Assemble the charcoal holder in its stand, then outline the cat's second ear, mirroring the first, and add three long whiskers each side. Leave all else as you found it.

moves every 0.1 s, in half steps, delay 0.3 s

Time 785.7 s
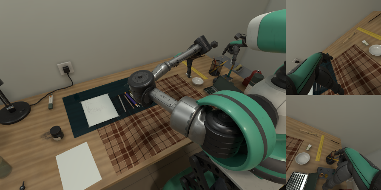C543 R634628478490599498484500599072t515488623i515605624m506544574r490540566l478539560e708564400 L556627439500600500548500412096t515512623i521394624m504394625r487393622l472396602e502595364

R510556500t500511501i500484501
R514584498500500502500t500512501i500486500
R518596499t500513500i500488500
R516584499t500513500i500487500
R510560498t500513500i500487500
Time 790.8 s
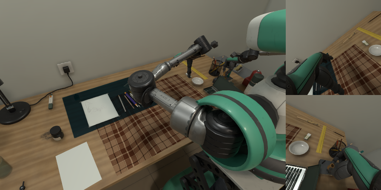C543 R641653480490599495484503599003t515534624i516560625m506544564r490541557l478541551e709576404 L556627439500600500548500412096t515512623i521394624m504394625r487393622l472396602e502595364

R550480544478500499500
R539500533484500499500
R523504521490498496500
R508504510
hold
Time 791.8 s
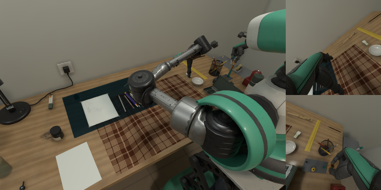C543 R655642494493596472484526595003t515534624i516560625m506545563r490542556l478541551e703601410 L556627439500600500548500412096t515512623i521394624m504394625r487393622l472396602e502595364

R500508500
R500506500
R500504500
R502504498
R504502496504500500500
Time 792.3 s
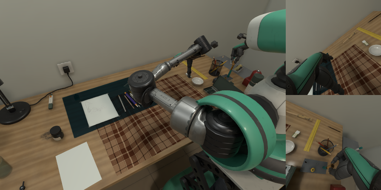C543 R655643494494596474484525596003t515534624i516560625m506545563r490542556l478541551e704600410 L556627439500600500548500412096t515512623i521394624m504394625r487393622l472396602e502595364

R502498494508500500500
R504496494516500501500
R498498492522500503500e519346479
R492500490524498503500t502511497i501489497r500501500e503348482
R502500492526502505500e499396476
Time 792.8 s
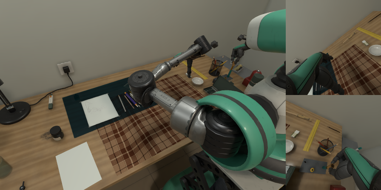C543 R656644493494597478484521597003t515534624i516560625m506545563r490542556l478541551e706598408 L556627439500600500548500412096t515512623i521394624m504394625r487393622l472396602e502595364

R506508490526502507500e499436476
R504506494518500505500
R502512496
R500510500
R500512500
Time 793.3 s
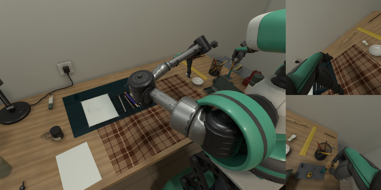C543 R656645492490600500484499599003t516534624i515560626m506545563r490543556l478541551e708568402 L556627439500600500548500412096t515512623i521394624m504394625r487393622l472396602e502595364

R500510500
R500510500
R500510500
R500512500
R500512500
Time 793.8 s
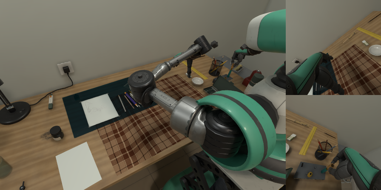C543 R656648492490599501484498599003t516534624i515560626m506545563r490543556l478541551e709568402 L556627439500600500548500412096t515512623i521394624m504394625r487393622l472396602e502595364

R500512500
R500512498
R500510498
R500508500
hold
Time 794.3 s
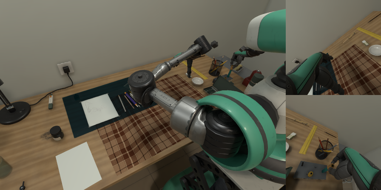C543 R656651492490599501484498599003t516534624i515560626m506545563r490543556l478541551e709570403 L556627439500600500548500412096t515512623i521394624m504394625r487393622l472396602e502595364

R500500500
hold
Rt501510497i502490496
Rt501504499i501495499
Rt500499500i500501500
hold
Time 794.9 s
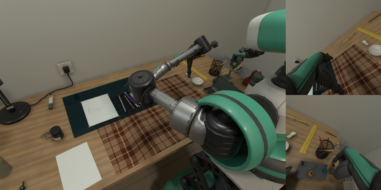C543 R656653492490599501484498599003t516534624i515560626m506545563r490543556l478541551e709572403 L556627439500600500548500412096t515512623i521394624m504394625r487393622l472396602e502595364

Rt500498500i499502500
Rt500498500i499502500
Rt500496500i499504500
Rt500497500m500500502r500499501l500499501
Rr500498504l500499504
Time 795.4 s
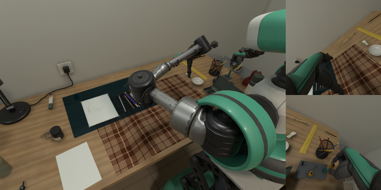C543 R656653492490599501484498599006t515532624i515562626m506545563r490543556l478541551e709572403 L556627439500600500548500412096t515512623i521394624m504394625r487393622l472396602e502595364

Rt500499500m500499507l500499503
Rt500501500i500498499m500499504r500499507l501499506
R500488500m500499507
R500474500i500498500m500500505r500500504l501499504
R492458496502496500500m500500505r500500502
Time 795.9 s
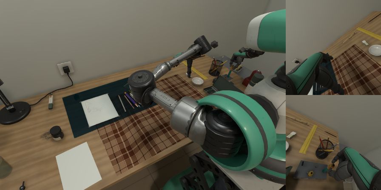C543 R656653492490599501484498599011t515529624i515566626m506544565r490541559l478540554e709572403 L556627439500600500548500412096t515512623i521394624m504394625r487393622l472396602e502595364

R482446493502490498500r500500502
R455458484502476494500l500500501
R425486471500462492500
R409518465500454490500m500500501
R409534467502452490500
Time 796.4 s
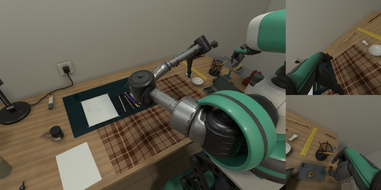C543 R654645491490600501481497598009t515530624i515564626m507543573r490541565l479539559e709567401 L556627439500600500548500412096t515512623i521394624m504394625r487393622l472396602e502595364

R433548474502464492500
R463554485500480496500
R486548494500492500500
R496534498
R498518498
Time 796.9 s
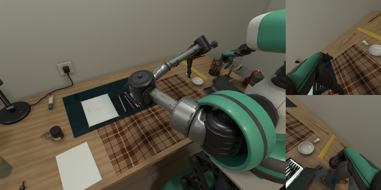C543 R634649484499600501447499585009t515530624i515564626m507543574r490541566l478539560e709584406 L556627439500600500548500412096t515512623i521394624m504394625r487393622l472396602e502595364

R498508498500500500500
hold
R502498500
hold
hold
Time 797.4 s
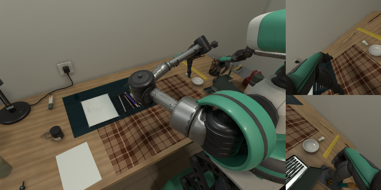C543 R632657483499600500444499583009t515530624i515564626m507543574r490541566l478539560e708593406 L556627439500600500548500412096t515512623i521394624m504394625r487393622l472396602e502595364

R500512500i500499500
R500526500
R500534500
R500534500498500500500
R500526500
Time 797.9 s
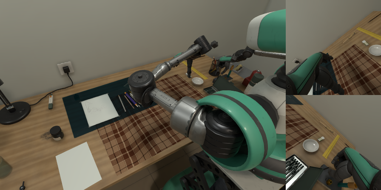C543 R633657483499600501444499583009t515530624i515564626m507543574r490541566l478539560e708594406 L556627439500600500548500412096t515512623i521394624m504394625r487393622l472396602e502595364

R500514498
hold
R500500500
hold
Rt500504500i501494500
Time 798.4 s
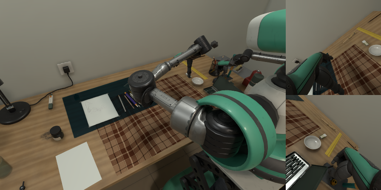C543 R633665483499600499444500583008t515530624i515563626m507543574r490541566l478539560e707600406 L556627439500600500548500412096t515512623i521394624m504394625r487393622l472396602e502595364

hold
Rt500504500i501493500
Rt500504500i501493500
Rt500504500i501494499
Rt500504500i501494499
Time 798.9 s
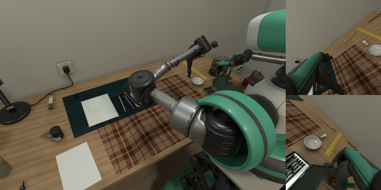C543 R633665483499600500444500583004t515532624i516559626m507543574r490541566l478539560e707600406 L556627439500600500548500412096t515512623i521394624m504394625r487393622l472396602e502595364

Rt499501500i500497499
Rt500505498i501494498m500500499r500500499l501500499
Rt501509497i502490496m500500497r500500497l501500497
hold
Ri501491497m500500497r500500497
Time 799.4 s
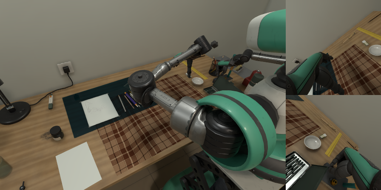C543 R633665483499600500444500583000t515536625i517553626m507543574r490541566l478539560e707600406 L556627439500600500548500412096t515512623i521394624m504394625r487393622l472396602e502595364

Rm500500497r500500497l501501497
Rm500500497
Rm500500497r500500497
Rm500500497r500501497l500500498
R502494500
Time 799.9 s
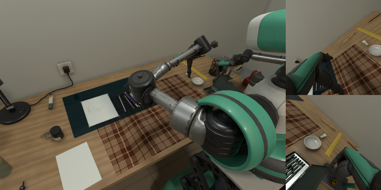C543 R633665483499600500444500583000t515536624i517552626m507544570r490541562l479539556e707600406 L556627439500600500548500412096t515512623i521394624m504394625r487393622l472396602e502595364

R500486500t502509497i501492497m500500497r500501497l500500498
R500470500
R500452498m500500497r500501498l500501498
R504436502
R510422506
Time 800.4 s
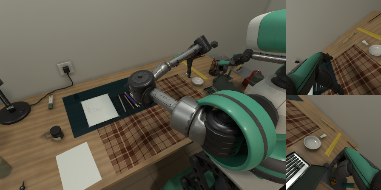C543 R633664483499600500444500583000t515536624i517552626m507544566r490541558l479540553e707599406 L556627439500600500548500412096t515512623i521394624m504394625r487393622l472396602e502595364

R526420511m500501499r499501499l500501499
R543426517
R557434522
R563436526
R563450524
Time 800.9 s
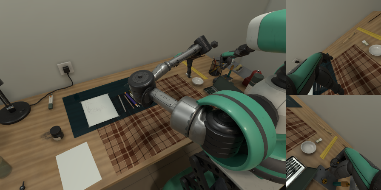C543 R635647484499600500444500583000t515537624i517552626m507544563r490542556l478541551e709583406 L556627439500600500548500412096t515512623i521394624m504394625r487393622l472396602e502595364

R559474522
R549492518
R534502513
R520504507
hold
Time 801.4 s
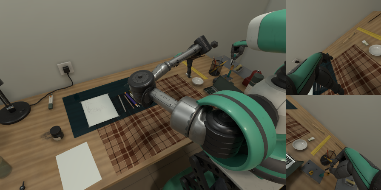C543 R650634490499600500444500583000t515537624i517552626m507545563r489543556l478542550e709568401 L556627439500600500548500412096t515512623i521394624m504394625r487393622l472396602e502595364

hold
hold
hold
hold
hold
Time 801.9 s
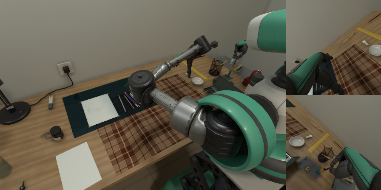C543 R655634492499600499444500583000t515537624i517552626m507545563r489543556l478542550e710569401 L556627439500600500548500412096t515512623i521394624m504394625r487393622l472396602e502595364

hold
R498502498502500502500
R498506498506500506500
R498508498506500506500
R500506500
R500504500
R500504500
R500504498
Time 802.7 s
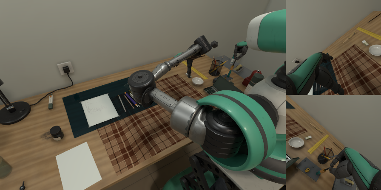C543 R655635492496600503444496583000t515537624i517552626m507545563r489543556l478542550e710568400 L556627439500600500548500412096t515512623i521394624m504394625r487393622l472396602e502595364

R500506498
R500508500500508500500
R500510500500520500500
R500508500502532500500
R500508500502536500500e480456507
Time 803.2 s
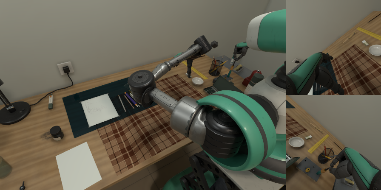C543 R655637492496600502444496583000t515537624i517552626m507545563r489543556l478542550e710569400 L556627439500600500548500412096t515512623i521394624m504394625r487393622l472396602e502595364

R500508500500538500500
R500510500500538500500
R500510500500540502500
R500510500500540502500
R500510500502540500500
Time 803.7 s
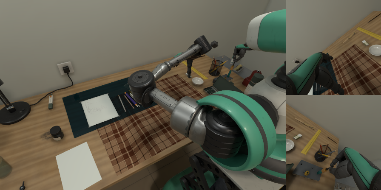C543 R655640492497600504471496595000t515537624i517552626m507545563r489543556l478542550e707561401 L556627439500600500548500412096t515512623i521394624m504394625r487393622l472396602e502595364

R502510500502538500500
R500508500500538500500
R500510500500540500500
R502510500500540500500e499532518
R502510498500538500500e493524520
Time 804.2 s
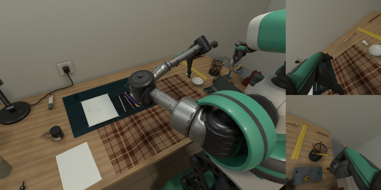C543 R655642492498600505505495600000t515537624i517552626m507545563r489543556l478542550e705562404 L556627439500600500548500412096t515512623i521394624m504394625r487393622l472396602e502595364

R502506498500530500500
R500504498t503509497
hold
R500500500500500500500
hold
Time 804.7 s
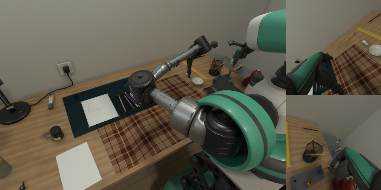C543 R656645492499600506536495593000t515537624i517552626m507545563r489543556l478542550e705569408 L556627439500600500548500412096t515512623i521394624m504394625r487393622l472396602e502595364

hold
Rt502506498i501495498
Rt501495501i499510502m499497510
Rt499476503i501530503m498507539r500499502l500499501
Rt498459501i504546500m497538559r500499504l501499503
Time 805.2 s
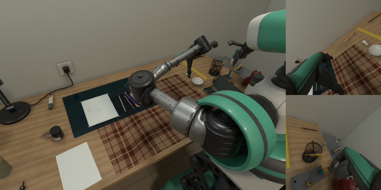C543 R656645492499600506536495593000t516537624i516552626m507545563r489543556l478542550e704570409 L556627439500600500548500412096t515512623i521394624m504394625r487393622l472396602e502595364

Rt498456498i505537499m499561551r501497507l500499505
Ri506521497m501556525r500498508l501499505
Ri505512497
Rm502512499r500501503l500500502
Rr500500502l500500502
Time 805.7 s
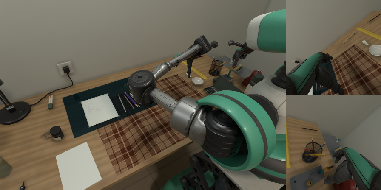C543 R656645492499600506536495593080t515496625i520597627m504586625r490540561l478540554e704570409 L556627439500600500548500412096t515512623i521394624m504394625r487393622l472396602e502595364

R502504500504500498500t500508501i500494500m500495500r500500501l500499503
R504516504514500494500t500509501i500493501m500489500
R504532508522500489500i500494500
R504548510528500489500t500505500i500495500m500495500
R504556508524500491500t500504501i500498500e483520525
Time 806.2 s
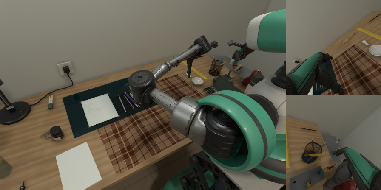C543 R656645493500600508536492593095t515492624i524601625m506603625r490540566l478539559e704570409 L556627439500600500548500412096t515512623i521394624m504394625r487393622l472396602e502595364

R502558504514500494500t500502500i500498500m500499500
R500552502506500498500i500499500
R500540498
R500528498
R500522500
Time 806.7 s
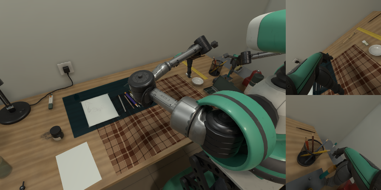C543 R657658495508596525535474590080t515500625i524595625m506595625r490540566l478539559e701574413 L556627439500600500548500412096t515512623i521394624m504394625r487393622l472396602e502595364

R500520500
R500520498
R502522498
R504526498
R504528498
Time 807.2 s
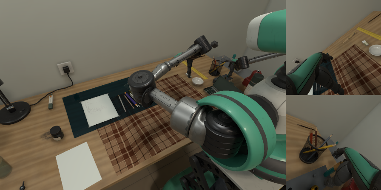C543 R657665496508596526535473590080t515499624i524594625m506594625r490540566l478539559e698575417 L556627439500600500548500412096t515512623i521394624m504394625r487393622l472396602e502595364

R504530494
R506532494
R508532494
hold
hold
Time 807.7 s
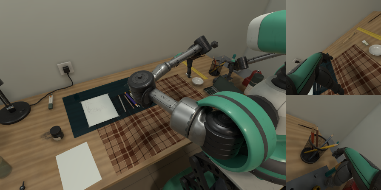C543 R656666496507596526535474590080t515499624i524594625m506594625r490540566l478539559e696574418 L556627439500600500548500412096t515512623i521394624m504394625r487393622l472396602e502595364

R510514494t500505500i500495500m500495500
R510492494t500506500
R508456496t500506500i500495500m500495500e523496475
R504420496502502498500t500505500i500495500m500495500e541506459
R498392494488502504500t500505500i500495500m500495500e554550442
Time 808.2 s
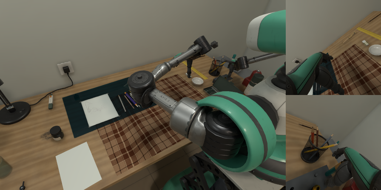C543 R656666496507597524535475590075t515502624i524592625m506592625r490540566l478539559e697575418 L556627439500600500548500412096t515512623i521394624m504394625r487393622l472396602e502595364

R490392486472500511500t500503500i500499500m500499500e546576452
R473416467466502513500i500498500m500499500e515528481
R454450450470506511500t500506500i500494500m500494500e492466506
R446500446482508507500t500511500i500488500m500488500e477434521
R452552450492510502500t500512500i500488500m500488500e469442529
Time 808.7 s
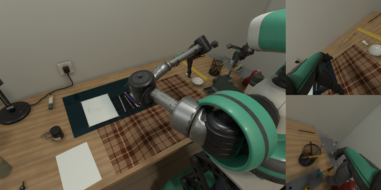C543 R656644493503599512537487592062t515509624i524586625m506586625r490540566l478539559e707583407 L556627439500600500548500412096t515512623i521394624m504394625r487393622l472396602e502594364

R473584467t500511500i500488500m500488500e461460535
R490586488t500500499i500499500m500499500e465480533
R500570500500502502500t500504499i500497499m500497499r500500498l501500499e471492527
R500544500t500501500i500497500m500497500r500501500l501500500e483498517
R500520500i500496500e494500506
